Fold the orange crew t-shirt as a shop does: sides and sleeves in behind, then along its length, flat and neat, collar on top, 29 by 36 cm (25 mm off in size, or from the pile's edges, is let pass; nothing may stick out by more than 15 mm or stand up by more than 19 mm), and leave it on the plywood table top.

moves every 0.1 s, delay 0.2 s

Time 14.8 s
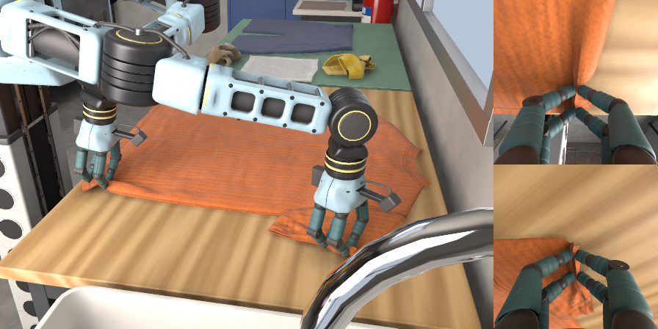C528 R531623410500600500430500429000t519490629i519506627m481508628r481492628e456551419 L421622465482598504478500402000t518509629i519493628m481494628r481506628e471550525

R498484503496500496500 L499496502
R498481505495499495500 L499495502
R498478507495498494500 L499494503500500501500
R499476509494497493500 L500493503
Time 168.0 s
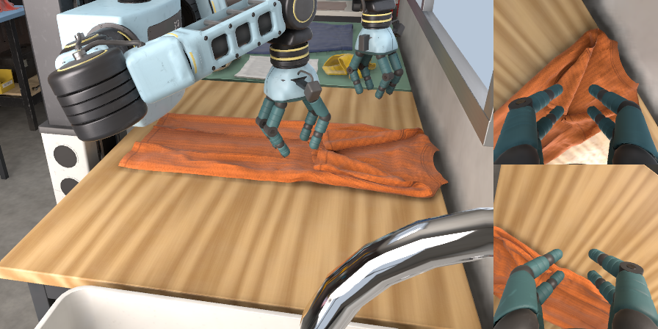C528 R511590435508600500406508466036t519474631i519526631m481526631r481474631e444553391 L565592508506600497559493419036t518526631i519474631m481474631r481526631e523545576

R459507489500493505500 L481503498502508503500
R464507491500494504500 L483503498502507503500
R469507493499495504500 L485503498502506502500
R480505496 L490502499501504502500
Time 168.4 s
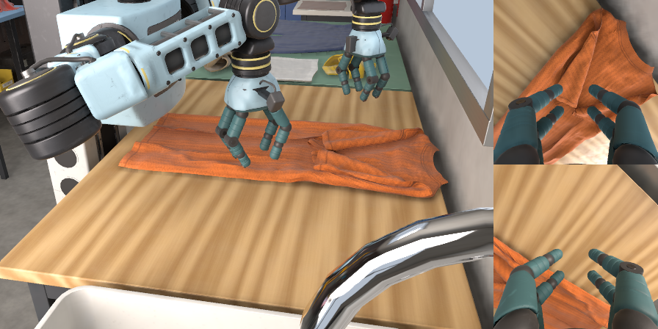C528 R497592431504600500409503459036t519474631i519526631m481526631r481474631e434556389 L559593507502600498550497414036t518526631i519474631m481474631r481526631e523545576

R490502499
R497500501500499501500
hold
hold
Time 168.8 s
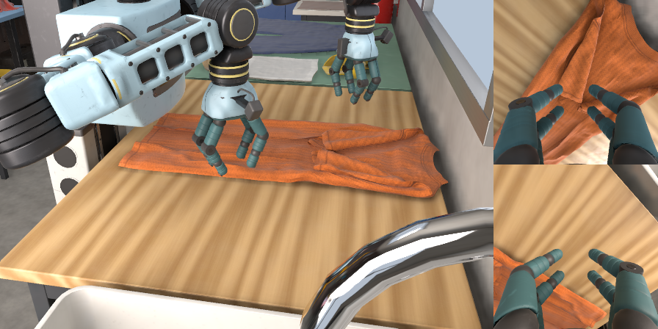C528 R489594429500600500411500455036t519474631i519526631m481526631r481474631e427559389 L555594506500600500546500411036t518526631i519474631m481474631r481526631e523546576

hold
hold
hold
R500499501 L500499501
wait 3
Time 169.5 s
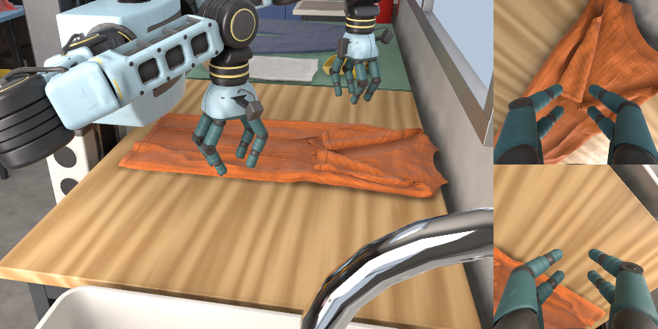C528 R489594429500600500411500454036t519474631i519526631m481526631r481474631e427559389 L555594506500600500546500411036t518526631i519474631m481474631r481526631e523546576

L495500492500503499500
L491500482500506498500t500499500i500501500m500501500r500499500
L488501473500509497500
L486502468500511496500t500498500i500502500m500502500r500498500
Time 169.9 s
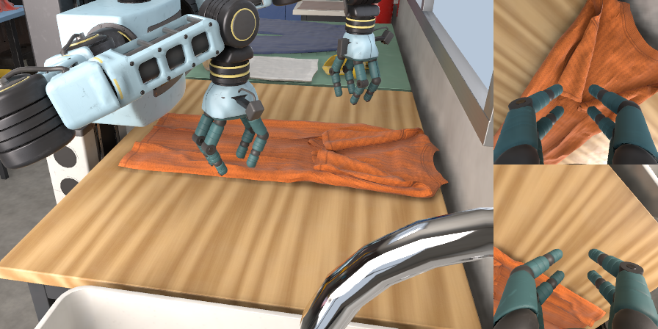C528 R489594430500600500411500454036t519474631i519526631m481526631r481474631e427559389 L554594504501600500543500410035t518526631i519474631m481474631r481526631e523546574

L485503465500512496500t500499500i500501500m500501500r500499500
L484504464500514495500t500498500i500502500m500502500r500498500
L485506463500515495500t500500499i500501500m500501500r500499500
L485508463500515495500
